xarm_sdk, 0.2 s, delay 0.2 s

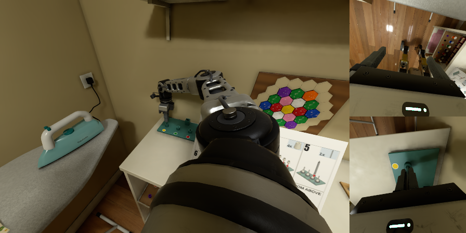R 379 -635 71, 0 0 -100, 17 -99 0, 7. L 339 150 308, 0 0 -100, 0 -100 0, 110. Base. Head -66 35. Camera 76 -80 539, 33 -74 -58, -91 -41 0
right.set_servo_cartesian([379.2, -634.8, 70.9, 180.0, -0.2, 9.6])
right.set_gripper_position(57)
left.set_servo_cartesian([339.1, 150.1, 308.1, 180.0, 0.0, 0.0])
left.set_gripper_position(850)
base.move(0.0, 0.0, 0.0)
head.move(-65.8, 35.5)

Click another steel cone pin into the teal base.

right.set_servo_cartesian([379.3, -634.6, 71.8, 180.0, -0.2, 9.7])
right.set_gripper_position(188)
left.set_servo_cartesian([339.5, 149.7, 308.6, 180.0, 0.0, 0.0])
base.move(-0.1, 0.1, 0.0)
head.move(-65.7, 35.5)
